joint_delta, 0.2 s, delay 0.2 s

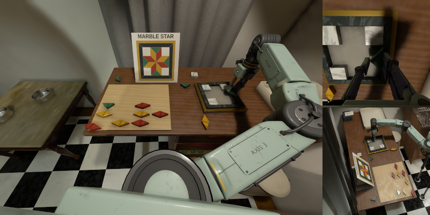R joints 67 100 -87 63 -83 98 -12, 750 -368 870, 0 0 -100, 14 -99 0, 33. Torso joints 581. Base. Camera 231 7 1303, 61 6 -79, 10 -100 0

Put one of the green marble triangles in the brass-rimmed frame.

R502493495506496492502467
